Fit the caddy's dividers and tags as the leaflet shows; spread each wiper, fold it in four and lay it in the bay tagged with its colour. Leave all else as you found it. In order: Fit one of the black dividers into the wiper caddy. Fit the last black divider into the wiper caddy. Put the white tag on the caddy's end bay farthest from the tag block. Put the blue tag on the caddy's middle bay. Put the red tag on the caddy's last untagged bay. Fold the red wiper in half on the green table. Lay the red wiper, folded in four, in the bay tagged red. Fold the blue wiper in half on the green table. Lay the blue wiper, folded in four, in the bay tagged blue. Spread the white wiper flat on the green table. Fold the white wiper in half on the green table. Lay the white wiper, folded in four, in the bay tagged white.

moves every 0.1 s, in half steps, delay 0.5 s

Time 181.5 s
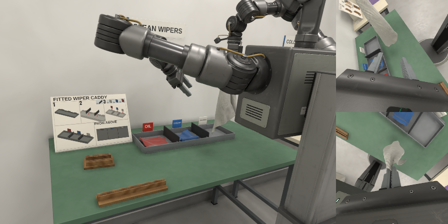C516 R577527539500600500532500595002e640449539 L527553515569564534497549413050e455495433

L515556507484494450500
L510528503492498471500
L506510501
hold
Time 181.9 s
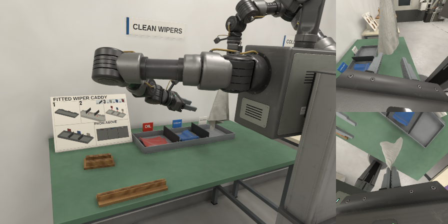C516 R576527539500600500532500595002e640449539 L533571517587525542537522410050e453519432

hold
hold
hold
hold
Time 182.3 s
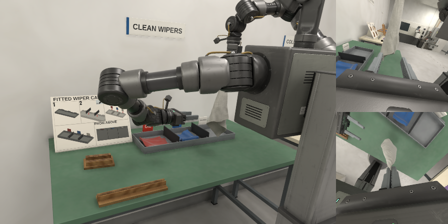C516 R576528539500600499532500595002e640449539 L535581519590503544544500410050e455536437

hold
hold
hold
hold
